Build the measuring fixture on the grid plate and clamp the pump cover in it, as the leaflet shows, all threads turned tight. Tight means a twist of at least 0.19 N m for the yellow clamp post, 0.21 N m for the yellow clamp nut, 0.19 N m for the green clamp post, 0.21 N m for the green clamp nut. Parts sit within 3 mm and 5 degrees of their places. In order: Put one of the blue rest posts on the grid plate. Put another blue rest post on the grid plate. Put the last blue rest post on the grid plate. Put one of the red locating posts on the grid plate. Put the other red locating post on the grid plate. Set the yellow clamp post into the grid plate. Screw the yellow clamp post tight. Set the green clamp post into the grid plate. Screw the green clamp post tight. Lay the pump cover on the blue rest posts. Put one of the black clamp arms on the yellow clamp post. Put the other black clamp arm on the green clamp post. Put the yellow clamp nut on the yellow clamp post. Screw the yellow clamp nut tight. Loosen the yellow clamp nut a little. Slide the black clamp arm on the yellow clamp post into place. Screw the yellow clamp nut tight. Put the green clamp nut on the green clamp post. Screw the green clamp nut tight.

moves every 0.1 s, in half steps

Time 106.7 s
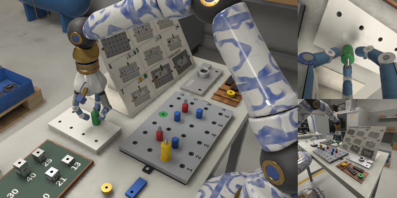C537 R461628411500600500418500557033t500476647i522512647m479513647e533539387

Rt500506500i495497500m505497500
Ri495497500m505497500
Rt500505500i495497500m505497500
Rt500501499i498499499m502499499
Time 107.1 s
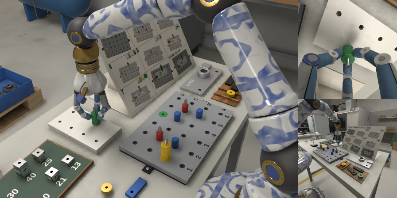C537 R461628412500600500418500557022t500482647i517510647m484510647e533539387

Rt500506497i493496496m507495496
Rt500511494i487492492m513492492
Rt500514493i483490490m517490490
R500498500t500513494i484491491
R500490500m516491491
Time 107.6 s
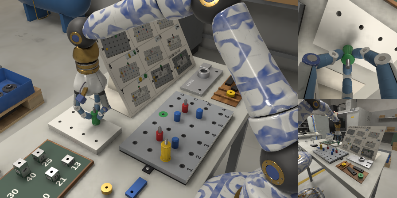C537 R461628412500600500418500557020t500483646i516509646m484509646e533539387

R500478500
R504458501499498502500
R514440503499492502500e524482492
R544430508500478500500e547470489
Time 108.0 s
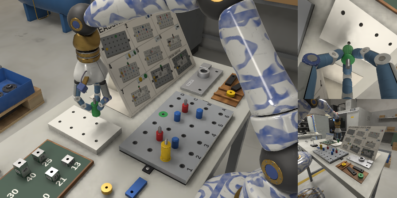C537 R462620412499600500416500555020t500483646i516509646m484509646e536536385

R573432516500460500500
R593450519500446500500
R603472521500440500500
R606488520500436500500
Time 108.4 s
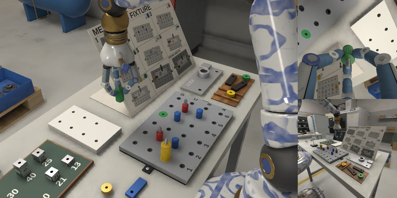C537 R483609416500600501401499516020t500483646i516509646m484509646e551528381

R606498520500434500500
R606510520500434500500
R603522521500438500500
R587544517500444500500e549498499
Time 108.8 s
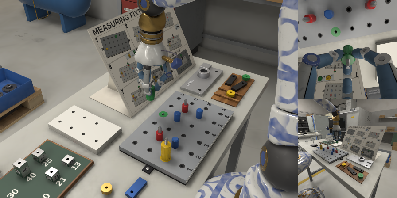C537 R505613420499600500405500470020t500483646i516509646m484509646e565523375

R568562512500454500500
R538562508501470498500
R515548501501486498500m517492491
R501526498
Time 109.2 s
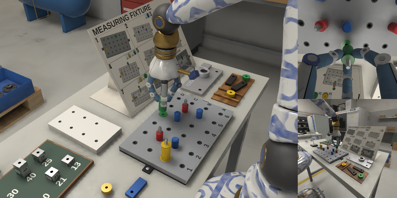C537 R512625421500600500412500452019t500484646i516509646m485509646e570525379

R500508500
R500500500500500500500
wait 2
R501500503
R503500503
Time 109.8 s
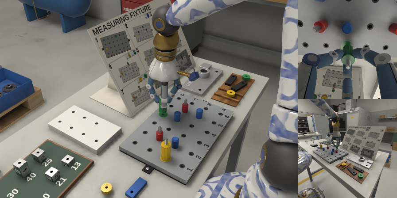C537 R512625421500600500412500452019t500484646i516509646m485509646e570525379

R505500504
R503502503
R502506501
R500510500
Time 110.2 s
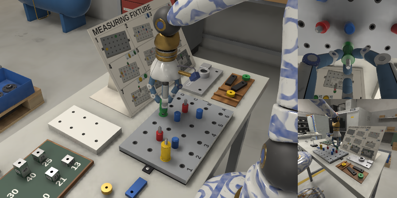C537 R513626422500600500412500452019t500484646i516509646m485509646e570525380

R500510500
R500510500
hold
R500498500
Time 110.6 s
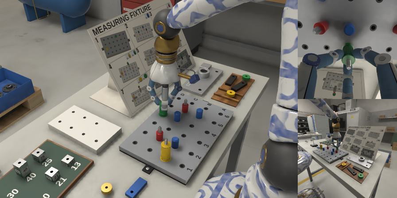C537 R513628422500600500412500452019t500484646i516510646m485510646e570526381

hold
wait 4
R502500501500522500500t500513494i481488489m520489489
R502500501500548500500t500518490i475485483m525486483
R502500501498576499500t500519490i474485483m525485483
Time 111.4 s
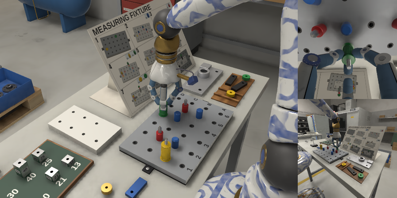C537 R513628422500600500406500467019t500484646i517508646m486510646e569525379

R502500501498596499500i473486483
R500500500499604497500i472487482m524484483
R500500500499606497500i472488483m523483483e481494487
R500500500500606500500
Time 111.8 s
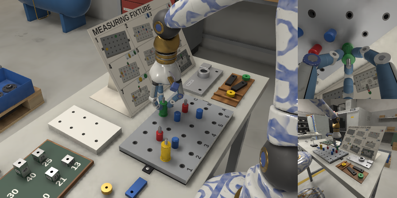C537 R513628422500600500404500529019t500484646i517508646m487511646e564523376

R501500503500608500500
R501500503499608497500
R501500503499606497500i471489483
R501502503501606498500m522483484
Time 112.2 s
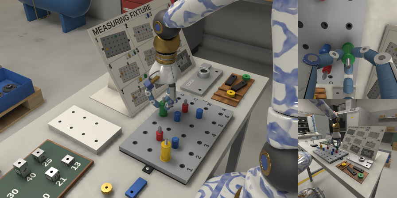C537 R513628421500600499462501592019t500484646i518507646m487510646e560522373

R501502503501606498500e489498494
R500502504500606500500
R502502505500606500500i471490482m522483484
R502502505501606498500
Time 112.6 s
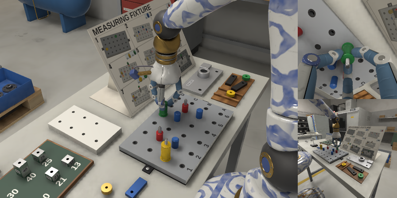C537 R512628421499600500538500593018t500483646i517507646m487509646e557521371

R502502505499606497500
R503502503501606498500t501521489i472491483m522484484
R503502503501606498500
R503502503501606498500e492500497
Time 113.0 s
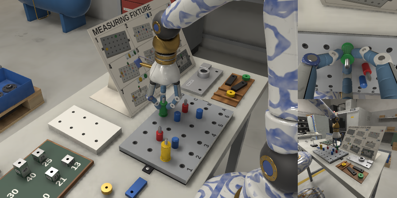C537 R512628421499600500592500539018t500483646i516508646m485508646e554521369

R505502504499608497500
R505502504499608497500
R506502502501602498500t501521489i475490485m525486483
R506502502501584498500
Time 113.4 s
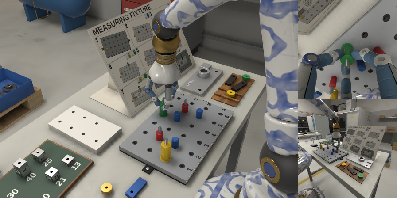C537 R512628422499600500593501464019t500483646i513510645m482506646e552521367

R504502501501564498500i477488485m528489483
R504502501499534497500
Ri479485485m530490482
R504502500500502500500
